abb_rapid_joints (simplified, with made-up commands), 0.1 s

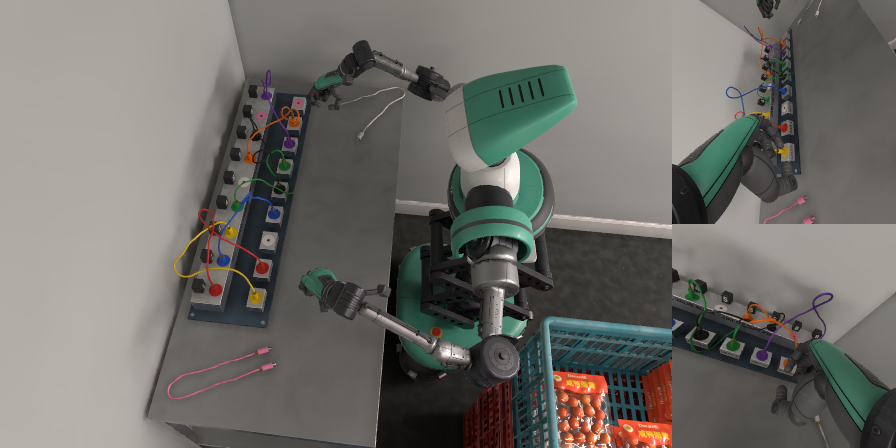R joints 51 52 -10 119 55 -100 47, 521 -278 181, 5 22 -97, 98 -21 1, 11, tips 17 29 107, 17 66 107, 6 44 74, -10 40 66, -21 39 59. L joints 40 91 -12 109 115 -68 -54, 482 351 185, 30 9 -95, -39 92 -3, 11, tips 18 -28 106, 17 -66 108, 6 -44 74, -10 -40 66, -21 -39 60. Torso joints 191. Base. Camera 367 874 1412, 6 -51 -86, -100 -8 -2
T_ROB_R: MoveAbsJ [51.4,51.7,-9.6,118.7,55.1,-100.3,46.6], v10, fine, tool0;
T_ROB_R: g_MoveTo 11.2;
T_ROB_R: Set_thumb [17.0,28.6,106.5];
T_ROB_R: Set_index [17.4,65.9,107.5];
T_ROB_R: Set_middle [6.5,43.9,73.9];
T_ROB_R: Set_ring [-9.7,40.5,66.1];
T_ROB_R: Set_little [-21.1,38.7,59.2];
T_ROB_L: MoveAbsJ [40.1,90.8,-11.6,109.1,114.7,-67.7,-54.1], v10, fine, tool0;
T_ROB_L: g_MoveTo 11.5;
T_ROB_L: Set_thumb [17.7,-28.2,106.4];
T_ROB_L: Set_index [17.4,-65.7,107.7];
T_ROB_L: Set_middle [5.7,-43.6,74.4];
T_ROB_L: Set_ring [-9.8,-40.0,66.0];
T_ROB_L: Set_little [-21.4,-38.8,59.6];
Set_torso [190.9];
Set_base [0.0,0.0,0.0];

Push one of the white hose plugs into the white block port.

T_ROB_R: MoveAbsJ [43.4,54.8,-3.0,120.3,53.0,-98.5,52.7], v400, fine, tool0;
T_ROB_R: g_MoveTo 11.6;
T_ROB_R: Set_thumb [17.1,28.6,106.6];
T_ROB_R: Set_index [17.3,65.5,107.3];
T_ROB_R: Set_middle [6.5,43.9,74.0];
T_ROB_R: Set_ring [-9.7,40.5,66.2];
T_ROB_R: Set_little [-20.8,38.7,59.2];
T_ROB_L: MoveAbsJ [44.2,83.3,-9.8,107.1,108.6,-77.9,-47.8], v300, fine, tool0;
T_ROB_L: g_MoveTo 11.6;
T_ROB_L: Set_thumb [17.7,-28.1,106.5];
T_ROB_L: Set_index [17.4,-65.1,107.6];
T_ROB_L: Set_middle [5.6,-44.0,74.7];
T_ROB_L: Set_ring [-9.8,-39.9,66.0];
T_ROB_L: Set_little [-20.8,-39.1,59.7];
Set_base [-0.1,0.1,0.0];
